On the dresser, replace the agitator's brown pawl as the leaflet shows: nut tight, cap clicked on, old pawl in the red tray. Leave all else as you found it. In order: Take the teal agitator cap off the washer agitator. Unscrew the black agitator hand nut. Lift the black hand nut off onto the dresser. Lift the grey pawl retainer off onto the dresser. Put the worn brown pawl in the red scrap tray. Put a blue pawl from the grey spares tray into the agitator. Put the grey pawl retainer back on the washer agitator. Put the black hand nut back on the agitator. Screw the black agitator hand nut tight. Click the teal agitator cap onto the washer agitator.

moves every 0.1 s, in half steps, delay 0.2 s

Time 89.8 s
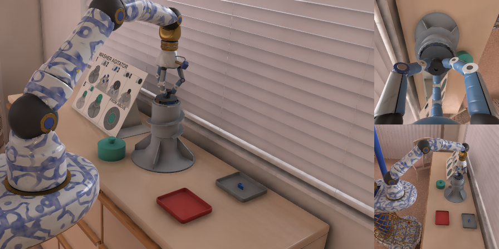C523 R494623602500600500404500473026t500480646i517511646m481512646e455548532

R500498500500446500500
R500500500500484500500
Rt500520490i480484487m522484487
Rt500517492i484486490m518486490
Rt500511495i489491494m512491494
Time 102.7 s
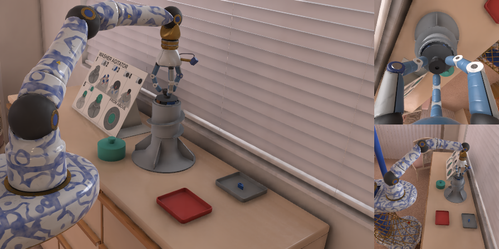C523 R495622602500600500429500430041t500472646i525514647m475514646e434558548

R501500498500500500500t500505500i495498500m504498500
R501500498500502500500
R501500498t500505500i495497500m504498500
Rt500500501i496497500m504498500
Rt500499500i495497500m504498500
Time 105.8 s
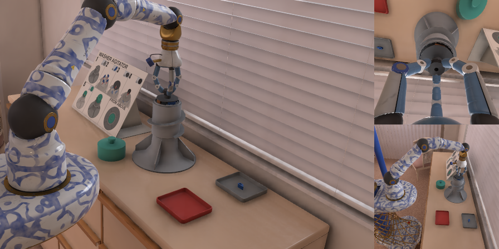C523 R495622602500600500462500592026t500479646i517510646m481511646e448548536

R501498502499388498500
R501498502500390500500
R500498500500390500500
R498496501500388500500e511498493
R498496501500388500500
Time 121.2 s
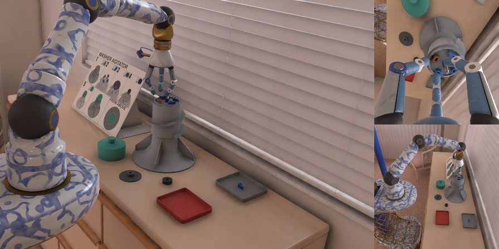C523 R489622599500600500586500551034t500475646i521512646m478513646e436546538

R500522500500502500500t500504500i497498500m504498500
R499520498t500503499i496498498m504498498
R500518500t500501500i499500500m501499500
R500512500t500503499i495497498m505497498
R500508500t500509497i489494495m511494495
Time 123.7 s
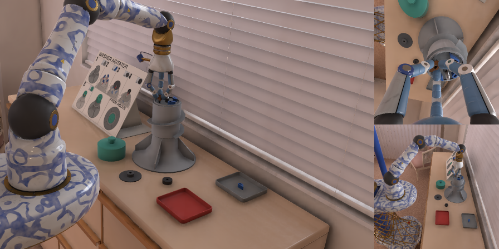C523 R488625599500600500587500550011t500486647i511506646m488507646e436547540

R500492500
hold
hold
R499480498
R502460493
R510456470500498500500
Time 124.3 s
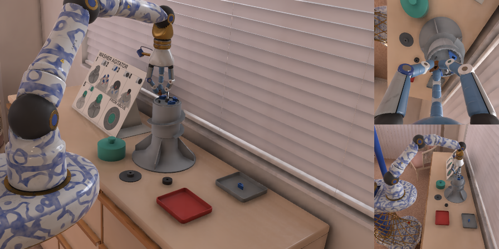C523 R488621599500600500587500550011t500486647i511506646m488507646e436546539

R518470445500496500500
R528506420500496500500
R532542404500496500500
R531562402e499476467
R532570404498496501500
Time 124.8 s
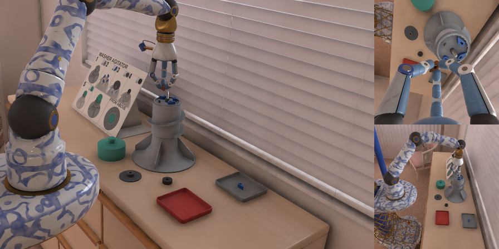C523 R492615588500600500586500552011t500486647i511506646m488507646e436539531

R531574409498496501500m510493495
R529576411500496500500
R528578412499496498500
R528580413498496499500
R529582415498496499500
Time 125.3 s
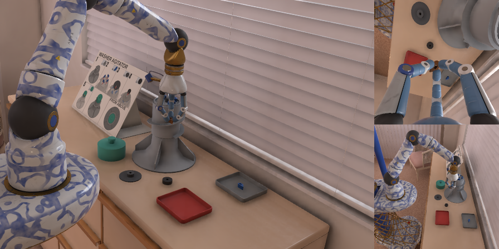C523 R500635562499600501584500555011t500486647i511506646m488507646e439534524

R529582415500496500500
R529582415500496500500
R527584416499496498500e558528501
R526584420499496498500
R524580427499496498500
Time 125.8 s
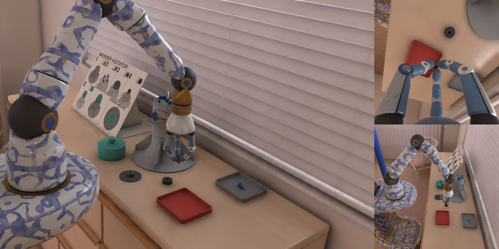C523 R508658538499600500581501558011t500486647i511506646m488507646e452539522

R518564445500496500500
R512540468
R504518484501498498500
R501506496
R500500500500500500500
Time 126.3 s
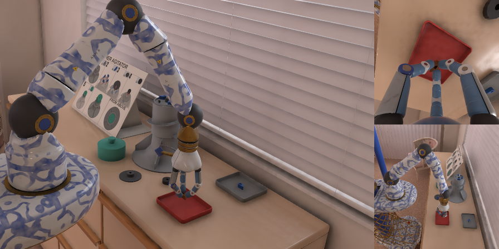C523 R513677521499600500579501561011t500486647i511506646m488507646e468547520

hold
hold
R500512500
R500526500
R500530500
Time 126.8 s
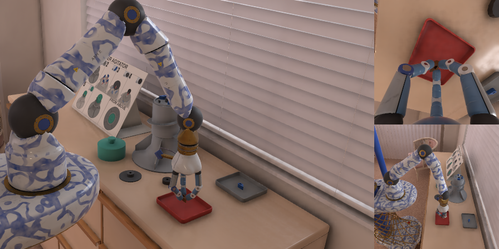C523 R513678520500600500579500561011t500486647i511506646m488507646e468547519

R500526500
R500518500
R500512500
R500506500
Rt500508496i490493494m509492494
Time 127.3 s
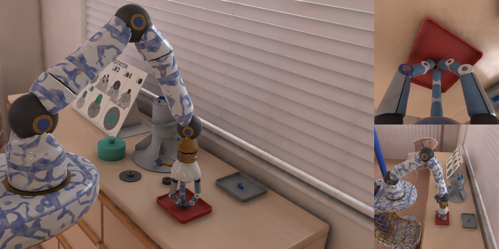C523 R513684520500600500579500561011t500486646i511506646m488507646e472551520

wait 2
R498502501500502500500t500504499i495497498m505496498
R498498501t500501500i500500501m500500501
Rt500499500i501501500m500501500
R500500500t500499499i501501499m499501499
Rt500498499i502501499m498501499
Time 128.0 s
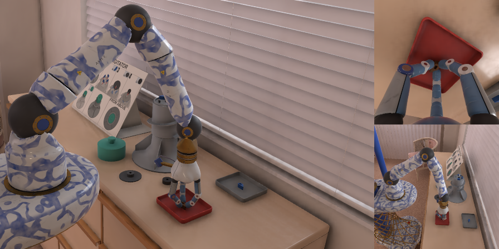C523 R513684521500600500579500561012t500486647i512507646m487508647e472551520

R500496500t500497500i502501500m498501500
R500482500t500491500i508504500m493504500
R505466503t500491500i509505500m492504500
R533462522t500493500
R564468545t500497501i504502501
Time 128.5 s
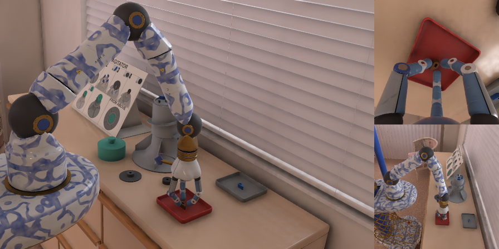C523 R513682521500600500579500561024t500479646i517510646m483511646e471550520

R588482563e513544534
R600492570e528564536
R605500573e538576527
R607504572e548590518
R605506573
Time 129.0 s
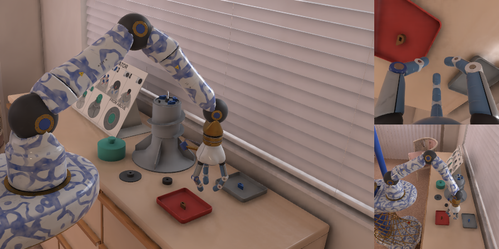C523 R535676535499600499579501561036t500474647i522513647m478513646e473558526

R602508569
R579508553
R554508537503498497500
R526504518
hold
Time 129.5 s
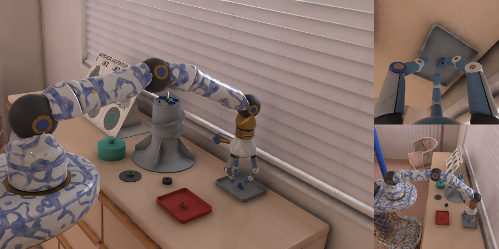C523 R560677553499600499579502561036t500474647i522513647m478513646e487587527

R504500501
hold
hold
R498512501500502500500t500504500i497498500m502499500
R497522503t500506500i495497500m504498500
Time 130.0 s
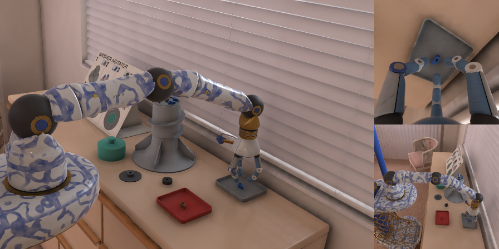C523 R562678554500600500579500562036t500474647i522513647m478513646e490593525

R499526504500502500500t500506500
R499526502t500506500i495497500m504498500
R500518500t500506500i495497500m504498500
R500510500t500506500i495497500m504498500
R500504500t500506500i495497500m504497500
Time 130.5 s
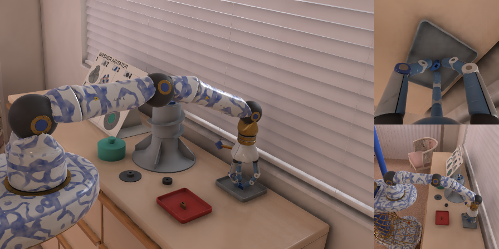C523 R562684555500600500580500560023t500482647i517510647m482511646e490597525

Rt500506500i495497500m504497500
R500500500t500501500i499499500m504497500
Rt500504498i495497497m504498498
Rt500507495i491495494m508495495
Rt500510494i488493492m511494493
Rt500509495i489493493m510494494
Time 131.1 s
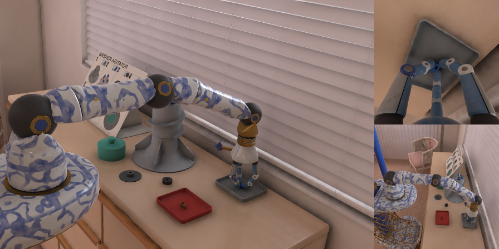C523 R562685555500600500580500560014t500487648i513507647m486509647e490597525

R500496500
R500478500i490493495
R498456501
R488430508500502500500
R475410515
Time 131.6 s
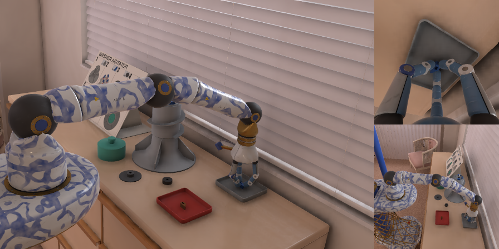C523 R562683555500600500580500560011t500488646i511507646m487508646e490596525

R457402524500504500500
R441400533
R430402540499502502500e437420528
R425406543499504502500
R422412546i491492494
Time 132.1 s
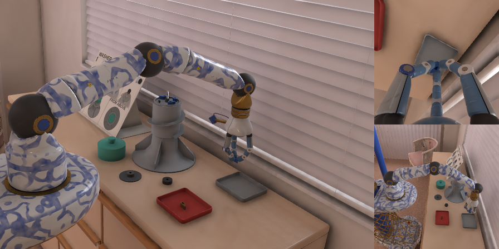C523 R553659560501600501581499558011t500488646i511507646m487508646e481574529

R420414547499504502500
R418418549
R415420552498504501500
R410426552
R409428554499502502500
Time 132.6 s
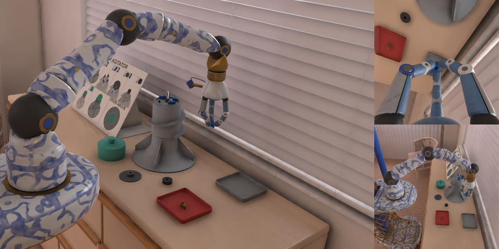C523 R532635573500600501583499556011t500488646i512507646m487508646e462555534

R407432555499504502500
R406438557
R400450559501504502500e444486509
R404466558
R422502546501502502500
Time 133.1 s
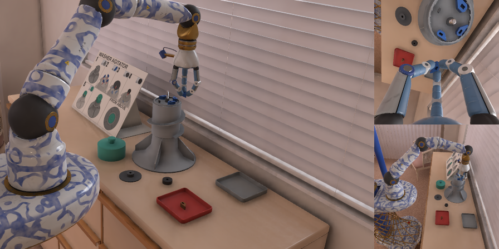C523 R507616588501600500585500553011t500488646i512507646m487508646e446545535

R444534532
R472544518500502500500
R491538507500502500500
R500530500
R502522499m508493495
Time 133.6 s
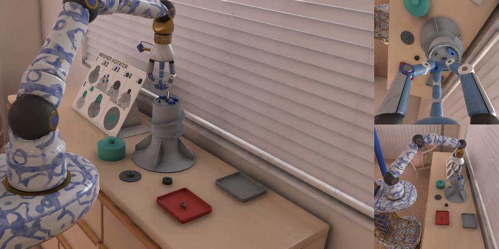C523 R488618599500600500586500551011t500488646i512507646m487508646e436545538

R499512498
hold
R500500500
hold
hold
